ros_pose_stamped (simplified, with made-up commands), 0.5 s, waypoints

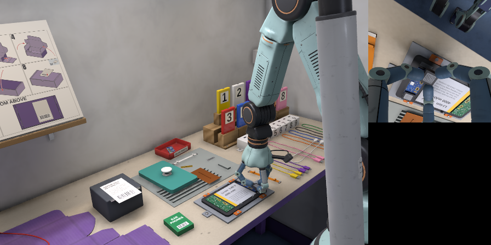R 283 -69 828, -1 0 -100, 4 100 0, 23, tips 0 -19 131, 18 8 133, -18 8 131. Base. Camera -254 700 1426, 69 -62 -37, -68 -73 -5
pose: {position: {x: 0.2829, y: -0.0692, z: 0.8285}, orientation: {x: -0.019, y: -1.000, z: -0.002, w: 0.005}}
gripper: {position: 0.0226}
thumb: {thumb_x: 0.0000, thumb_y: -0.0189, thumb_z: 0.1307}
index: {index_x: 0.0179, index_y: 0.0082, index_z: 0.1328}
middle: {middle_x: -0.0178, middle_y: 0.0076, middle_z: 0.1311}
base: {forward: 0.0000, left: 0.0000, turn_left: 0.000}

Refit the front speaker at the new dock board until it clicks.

pose: {position: {x: 0.2841, y: -0.0797, z: 0.8199}, orientation: {x: -0.014, y: -1.000, z: 0.001, w: 0.000}}
gripper: {position: 0.0080}
thumb: {thumb_x: 0.0000, thumb_y: -0.0189, thumb_z: 0.1306}
index: {index_x: 0.0111, index_y: 0.0067, index_z: 0.1290}
middle: {middle_x: -0.0129, middle_y: 0.0073, middle_z: 0.1290}
